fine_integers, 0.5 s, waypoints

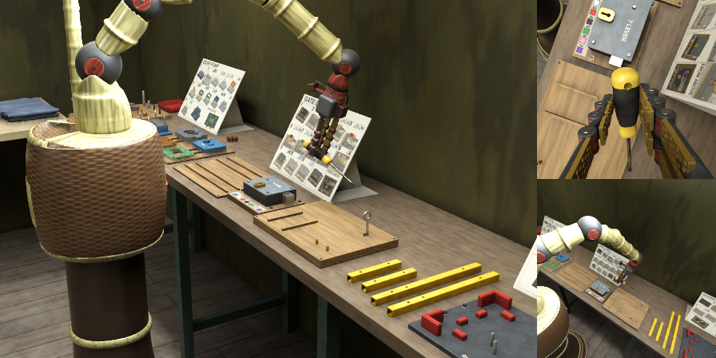R 651 -105 204, -20 26 -95, 80 60 0, 32. Base. Camera -19 -1983 801, 25 91 -33, 96 -27 -1
65130,-10537,20400,-12709,-25361,-2075,3184,0,0,0

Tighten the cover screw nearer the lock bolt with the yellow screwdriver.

64260,-5065,25268,-14132,-19007,-6623,1013,10,-13,0
